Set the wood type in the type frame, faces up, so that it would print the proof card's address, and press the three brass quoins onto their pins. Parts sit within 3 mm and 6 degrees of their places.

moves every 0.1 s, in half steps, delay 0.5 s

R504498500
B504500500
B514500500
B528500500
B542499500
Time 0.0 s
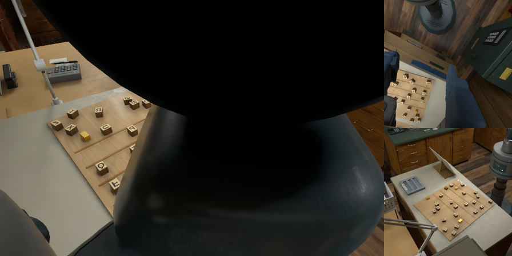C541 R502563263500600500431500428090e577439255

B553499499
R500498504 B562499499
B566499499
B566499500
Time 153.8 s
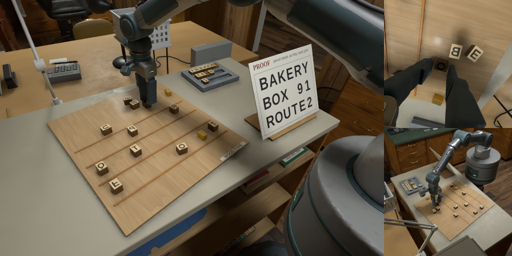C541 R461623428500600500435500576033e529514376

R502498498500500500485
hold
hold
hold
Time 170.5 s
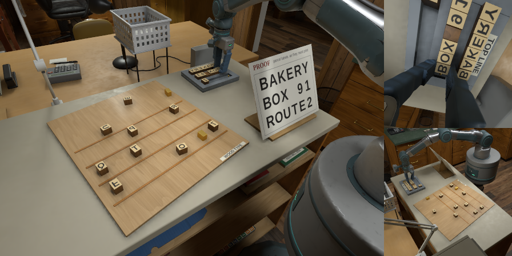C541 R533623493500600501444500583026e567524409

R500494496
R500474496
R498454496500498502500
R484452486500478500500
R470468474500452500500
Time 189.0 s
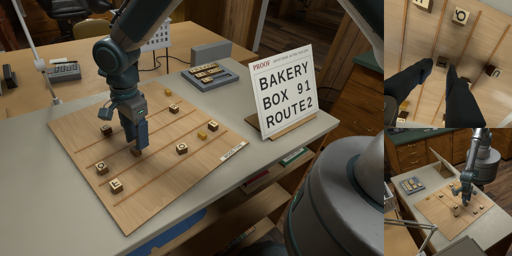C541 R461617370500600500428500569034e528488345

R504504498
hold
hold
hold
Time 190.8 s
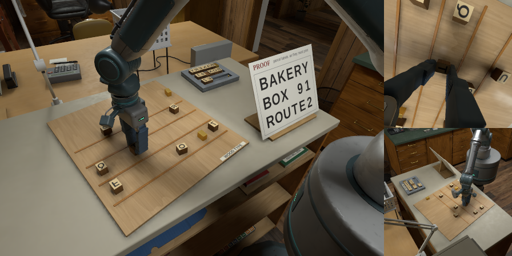C541 R462619370500600500429500570026e528489345

R579488619500510498500
R577490621502508498500
R575492621502508500500
R575494621502508500500
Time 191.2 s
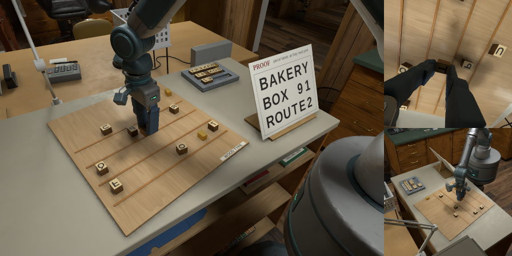C541 R472613387499600500431500573026e536484354

R577496621502508500500
R575496621502508498500
R575498619502508498500
R575500619502508500500
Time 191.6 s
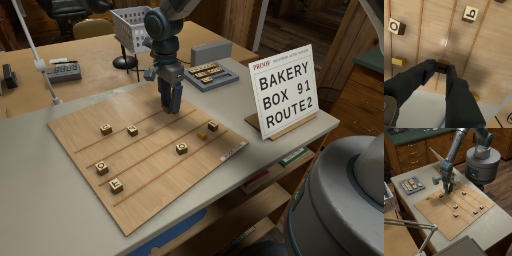C541 R487612411500600499436500577026e544483366

R575502619502506500500
R575502619502504500500
R573502617502504498500
R567504607
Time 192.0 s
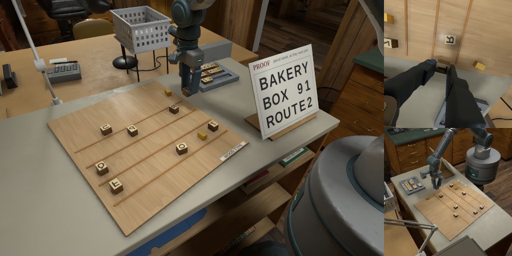C541 R502611435500600499440501580026e552487378

R557508593502502500500
R539516564
R522522536
R508516512
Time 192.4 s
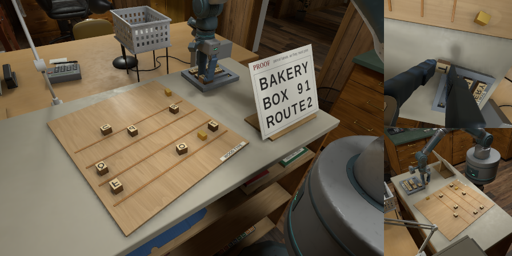C541 R517612459500600499443501582026e559495391

hold
hold
hold
hold
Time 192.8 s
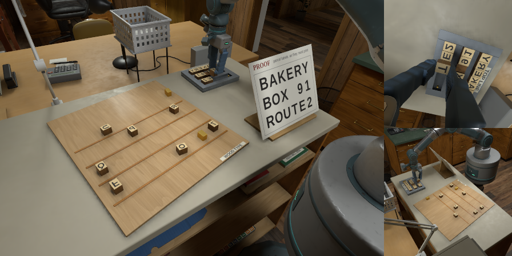C541 R526616474500600499444501583026e564503399

hold
hold
R498496496
R496496494
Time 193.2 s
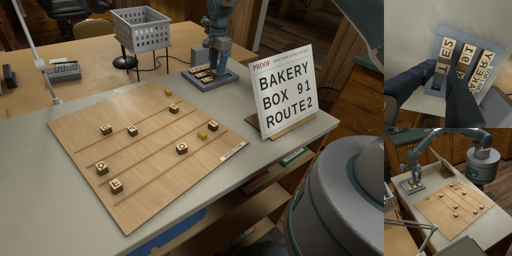C541 R527617475500600500444500583026e564504400

hold
hold
hold
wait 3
R504506498502502500500
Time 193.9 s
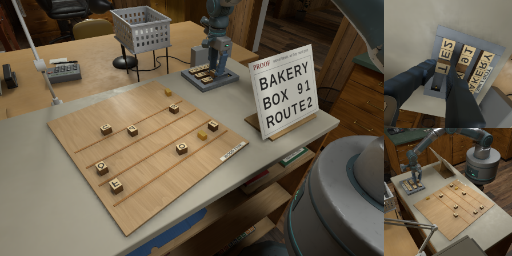C541 R526617474500600500444500583026e563504399

R506516498
R504522498502500502500
R500518498
R500516496
R498514494
R496512494
R494504496
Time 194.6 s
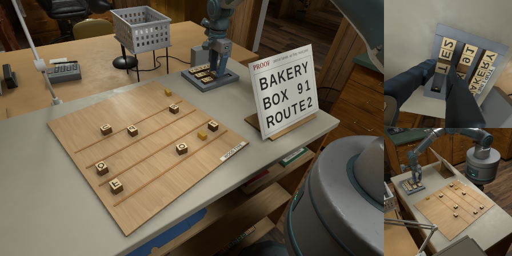C541 R527620474499600501445499583026e563505400

hold
hold
hold
R500498496500500500510
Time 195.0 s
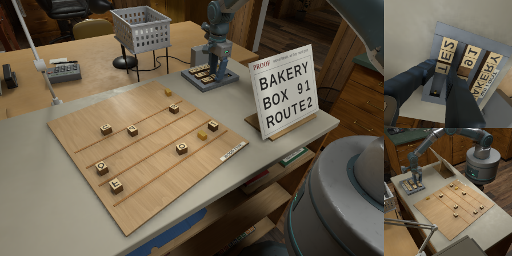C541 R526623474499600501444499583026e563507401

R500498496500500500507
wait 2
R500486498
R500464498
R486450486500494500500
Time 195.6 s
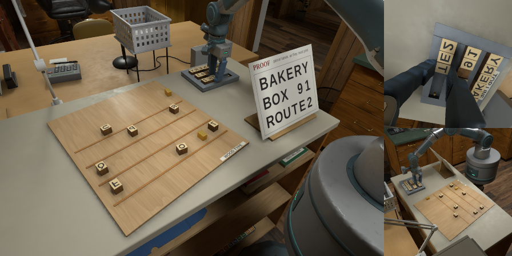C541 R526623474499600501444499583028e563507400

R464458460500480500500
R439472435500466498500
R421480417500456498500
R411484409500452500500
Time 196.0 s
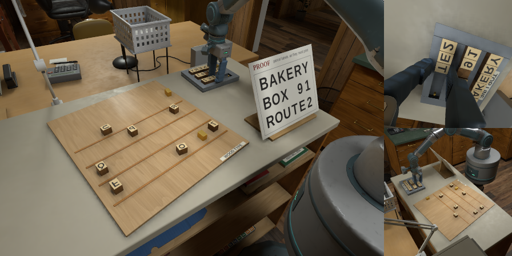C541 R526622474499600501444499583033e563505400

R409488405500450500500
R409490405500450500500
R409492405500450500500
R409494405500448500500
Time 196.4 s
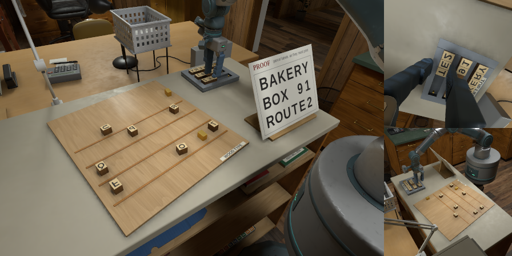C541 R517615466500600501432499573033e558499393

R411496405498448500500
R411496405498448500500
R409498407498450502500
R409500407500450502500
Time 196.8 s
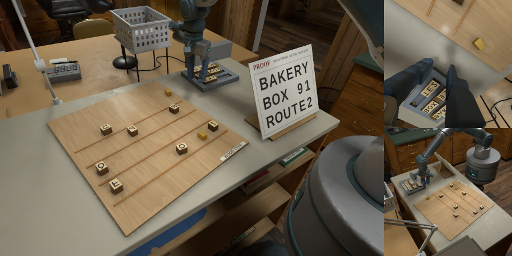C541 R499613447500600501411500545033e549495383

R411500407500450502500
R411500407498448500500
R411502407498450500500
R409506407498450500500
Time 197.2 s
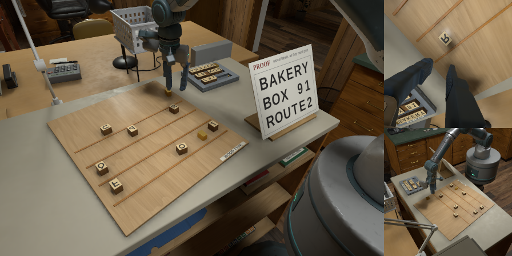C541 R480612429501600501400500510033e539495373

R411506407500450502500
R417508413500454502500
R425510421498460502500
R439510437498466502500
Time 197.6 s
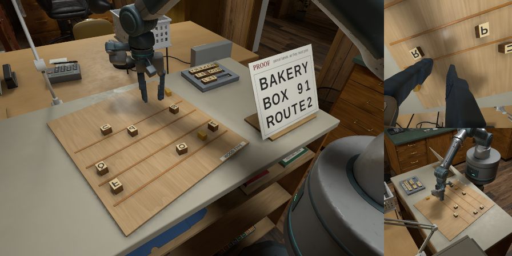C541 R461613410501600501403501474033e529499364

R455510453498474502500
R474506470500484502500
R490502486
hold
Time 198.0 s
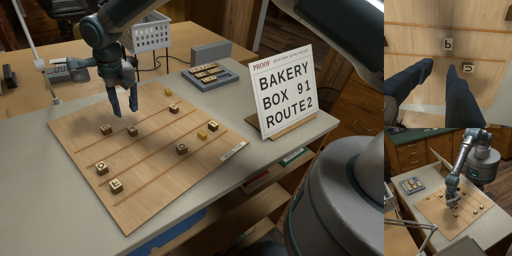C541 R443615392501600501417501444033e520507355

hold
hold
hold
hold
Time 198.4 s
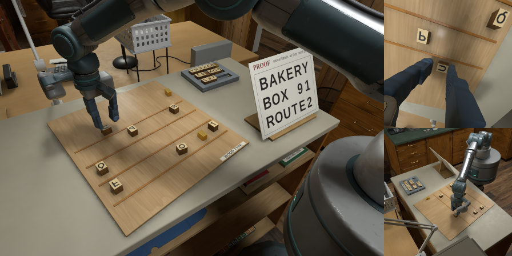C541 R434617383501600500428501431033e516513351

hold
R506496502
hold
hold
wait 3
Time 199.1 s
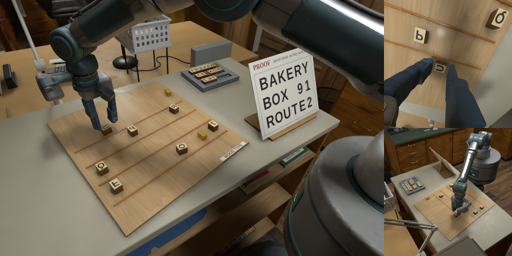C541 R434617383500600500428500431033e516512352

hold
R502508500
R500520500500502500500
R502528502
R502522502
R506516502
R506510502
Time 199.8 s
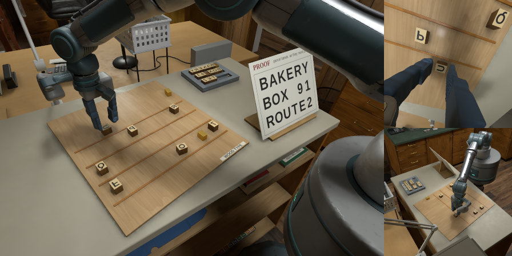C541 R434618384500600500428500431033e516512352

hold
hold
hold
R502496500500500500485
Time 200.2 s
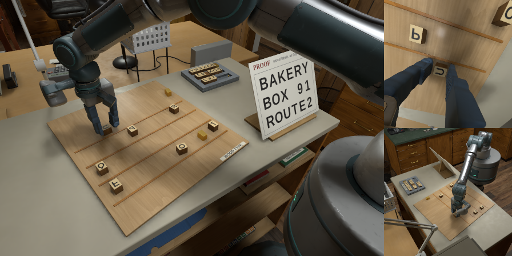C541 R434623384500600500427500432033e515516352

hold
hold
R504498498
R504494498
R504472498
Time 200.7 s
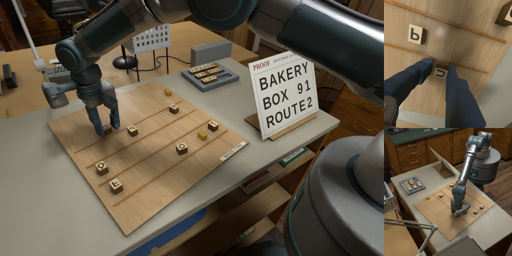C541 R435624384500600500427500432033e515516352

R508450504500498500500
R530446524500488502500
R559460549500476500500
R585472571498466500500
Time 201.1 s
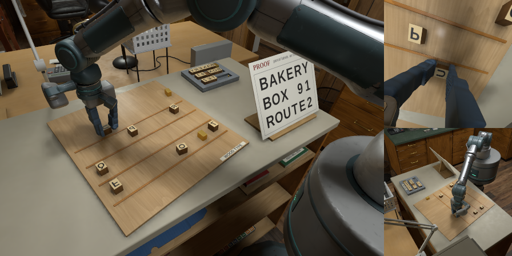C541 R435624384500600500427500432026e515516352

R597478583498460498500
R605486589500458498500
R605488591502458498500
R605490591502458500500
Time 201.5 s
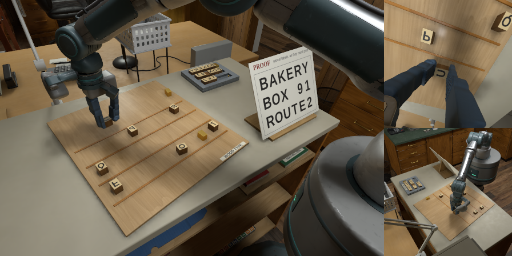C541 R440616389499600501433500426026e519507354

R605490591500458500500
R607494591500460498500
R605496591500460498500
R605496589502460498500
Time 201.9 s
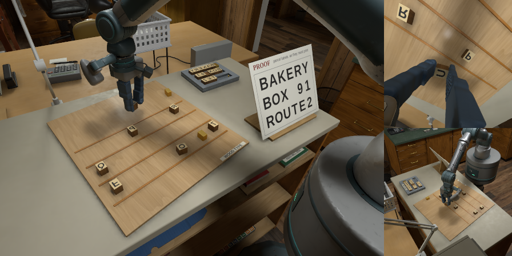C541 R460613406500600500457500410026e530497363

R605496589502460500500
R605496589502460500500
R603498591502460498500
R603500591502460498500
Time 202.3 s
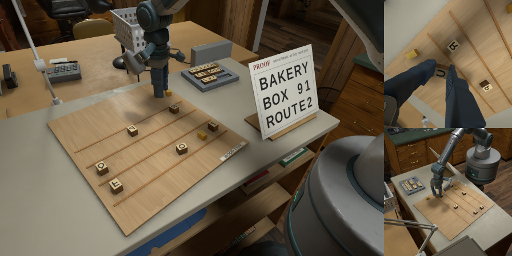C541 R480612424500600499484499401026e541492373

R603500589500460498500
R603500589500460500500
R601504587502460498500
R593506581502462498500
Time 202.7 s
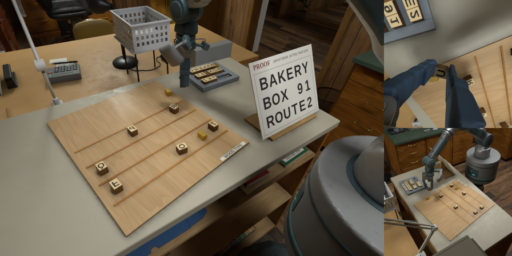C541 R502611443499600500513500401026e552491382

R581506569502468498500
R555514547502478500500
R532520524502488500500
R512516508502494498500
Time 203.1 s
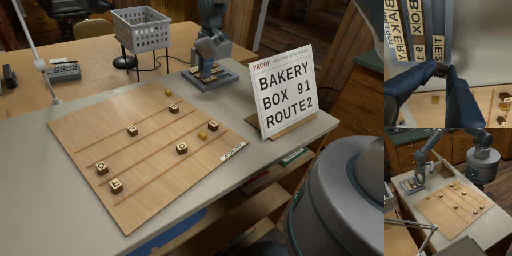C541 R522612461499600499540500408026e562494392

hold
hold
hold
hold
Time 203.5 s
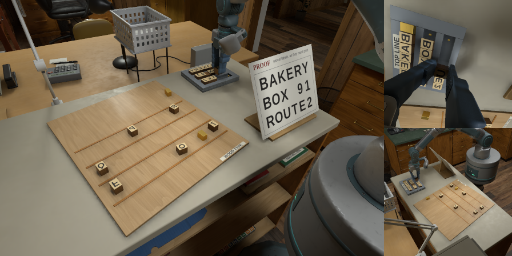C541 R535616472499600499555500416026e568498398

hold
hold
R498496496
R498496494
hold
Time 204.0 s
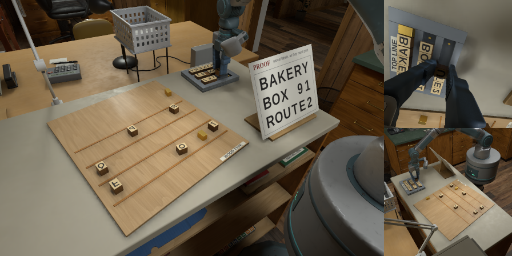C541 R535617472500600500556500417026e568499399

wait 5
R498508496
R498516496498498500500
R498522496
R500518498
R500514496
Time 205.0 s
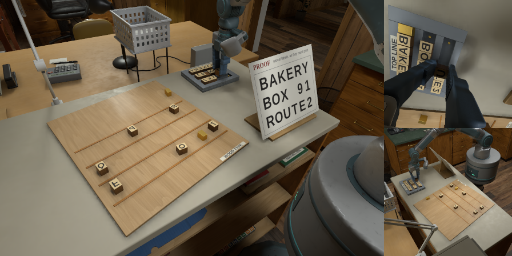C541 R535616472500600500556500417026e568499398

R498506494
R496504494
R496500494
R498496494
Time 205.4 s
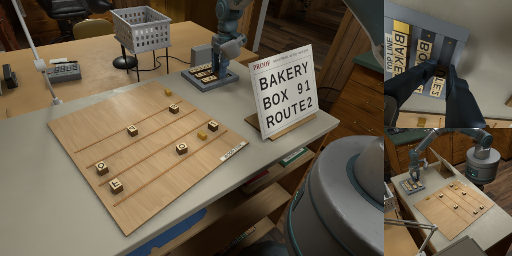C541 R535621472500600499556499417026e567502400

hold
hold
hold
R500496498500500498510
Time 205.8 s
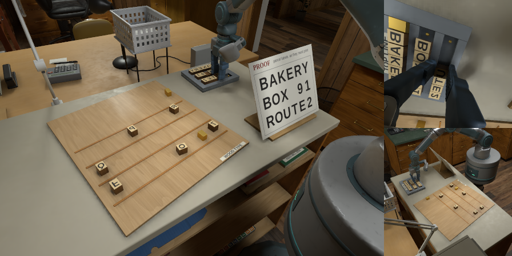C541 R534622471500600499556499417026e567502400

R500498496500500498505
R500498496500500500500
hold
R500492498
R500478496
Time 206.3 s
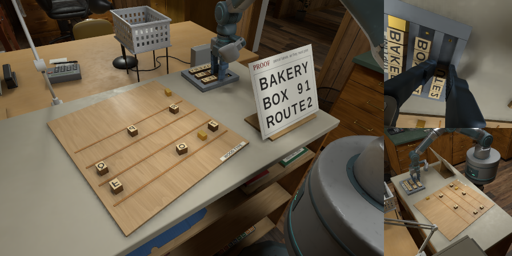C541 R534622471501600499556499417026e566502400

R500468496
hold
hold
R500498498
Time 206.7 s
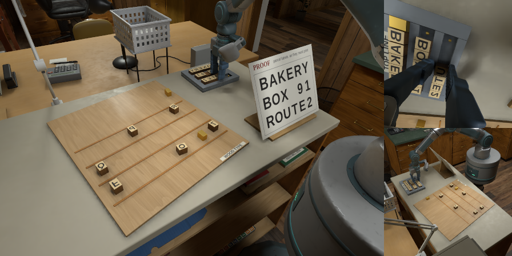C541 R534622471501600499556499417032e566502400

hold
R498494494500502500500
R486492478500512500500
R470486456500524500500
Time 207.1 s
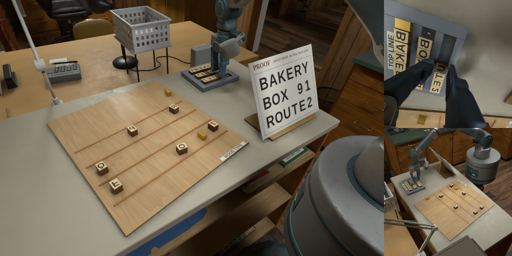C541 R534618471501600499556499417032e567500399

R449482423502538500500
R437478401502548500500
R431480389500556500500
R435482387500558500500
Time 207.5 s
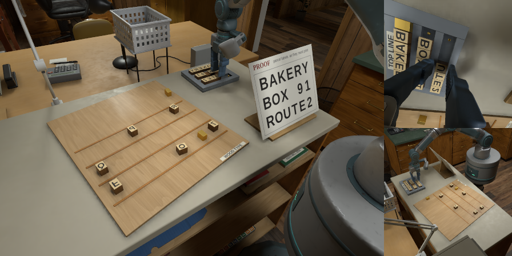C541 R533618470501600498554498416032e567499398

R439488383498556500500
R441488381500556500500
R445490379500556500500
R449492379500556500500
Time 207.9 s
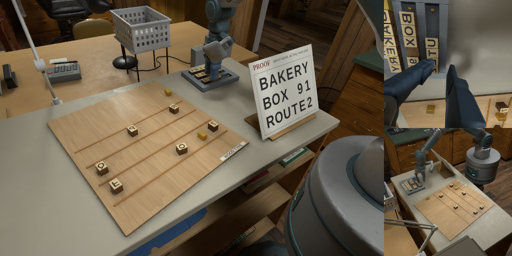C541 R521614452501600500525500403032e561490388

R453496377498556502500
R457498378498556502500
R461500376498554502500
R465502376500554502500
